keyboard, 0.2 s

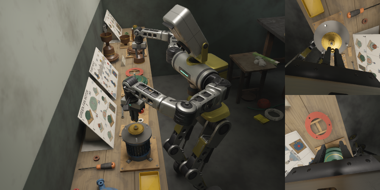R -88 874 1809, -1 100 -1, 99 0 -13, 44. L -105 804 947, 0 100 0, -86 0 50, 12. Base. Camera 1064, -5 57 82, 100 8 0

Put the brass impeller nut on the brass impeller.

L> d1 f5 s6 q3 x12
